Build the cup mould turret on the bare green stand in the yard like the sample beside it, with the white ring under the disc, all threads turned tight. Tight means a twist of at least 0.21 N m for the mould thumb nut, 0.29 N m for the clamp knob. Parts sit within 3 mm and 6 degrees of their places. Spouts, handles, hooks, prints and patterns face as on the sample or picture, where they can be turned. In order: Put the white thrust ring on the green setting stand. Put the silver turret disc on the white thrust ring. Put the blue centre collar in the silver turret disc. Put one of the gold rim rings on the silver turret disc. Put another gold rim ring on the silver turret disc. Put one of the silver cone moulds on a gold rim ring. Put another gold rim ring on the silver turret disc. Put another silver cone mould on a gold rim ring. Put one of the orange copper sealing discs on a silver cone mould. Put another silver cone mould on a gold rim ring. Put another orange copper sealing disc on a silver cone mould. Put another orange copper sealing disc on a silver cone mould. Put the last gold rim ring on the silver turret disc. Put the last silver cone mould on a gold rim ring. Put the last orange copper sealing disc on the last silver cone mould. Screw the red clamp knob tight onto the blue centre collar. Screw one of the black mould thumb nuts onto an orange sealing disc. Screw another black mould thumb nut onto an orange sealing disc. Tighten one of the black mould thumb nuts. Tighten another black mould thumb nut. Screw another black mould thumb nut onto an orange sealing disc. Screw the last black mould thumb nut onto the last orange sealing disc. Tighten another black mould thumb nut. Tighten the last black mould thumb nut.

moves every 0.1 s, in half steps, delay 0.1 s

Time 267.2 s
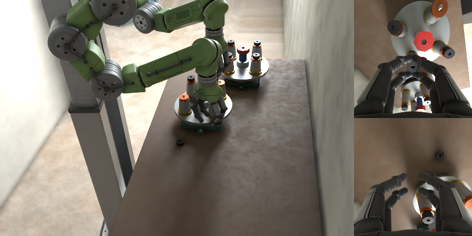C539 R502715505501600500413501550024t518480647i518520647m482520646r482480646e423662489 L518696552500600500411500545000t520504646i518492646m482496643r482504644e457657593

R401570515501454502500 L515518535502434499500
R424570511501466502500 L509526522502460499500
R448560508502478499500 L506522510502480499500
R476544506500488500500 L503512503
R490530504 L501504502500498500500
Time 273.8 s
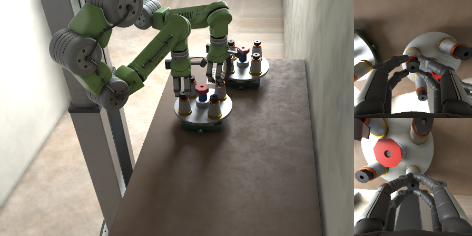C539 R487706534501600500476500403000t519495646i518506646m482506645r482494646e435663481 L521706554500600500463500407021t518519647i518482647m482482647r482518647e456656594

R500502500500618500500 L500498500500382500500t500498500
R500502500501620502500 L500500500500380500500r500499500
R500502500501618502500i500487494 L500500500500380500500i500501500
R500502500498618501500 L500500500500378500500
R500502500498618501500e503502503 L500500500500378500500
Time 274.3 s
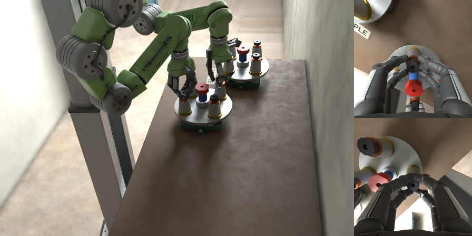C539 R487706534500600500404500471000t519495646i518506646m482506646r482494646e436669482 L521706554500600500562500422018t518517647i518483647m482482647r482517647e457662593

R500502500500618500500 L500500500500378500500
R500502500500618500500e499494498 L500500500500380500500
R502502499500618500500e500492500 L500500500500380500500e505512496
R502502499501618502500e499492498 L500500500500378500500e503502497
R500502500502618499500e497498500 L500500500500378500500e502498499
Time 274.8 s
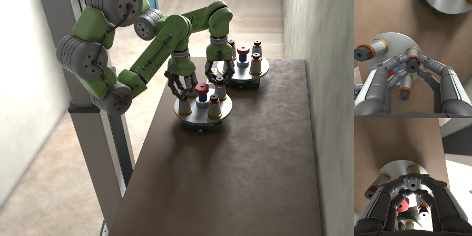C539 R487706534500600500426500568000t519495646i518506646m482507646r482494646e436668482 L521706554500600500598500517018t518517647i518483647m482482647r482517647e458666593

R500502500500618500500m500488495e497498497 L500500500500380500500e502498499
R502502499500618500500e500496500 L500500500498380501500e500498500
R502502499500618500500 L500500500498378501500
R500502500500618500500 L500498500500378500500e502500499
R500502500500618500500e500508500 L500500500500378500500e500498500
